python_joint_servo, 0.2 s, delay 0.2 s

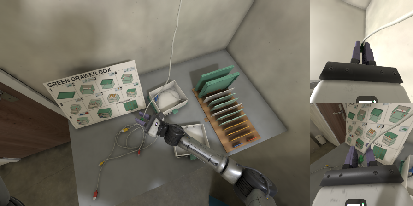R joints 35 19 -80 94 -14 8 -129, 393 144 174, 18 98 -2, 98 -18 0, 24. L joints 136 13 -76 45 65 -14 -121, 573 67 1153, 66 -46 59, 70 67 -26, 10. Torso joints 576. Base. Head 17 66. Camera 217 18 802, 39 12 -91, 29 -96 0
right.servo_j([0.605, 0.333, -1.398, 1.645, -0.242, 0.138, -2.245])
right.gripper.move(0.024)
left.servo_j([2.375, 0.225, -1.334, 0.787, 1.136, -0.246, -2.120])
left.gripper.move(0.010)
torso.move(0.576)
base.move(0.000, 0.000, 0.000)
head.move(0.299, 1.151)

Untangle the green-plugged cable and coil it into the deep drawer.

right.gripper.move(0.018)
left.gripper.move(0.000)
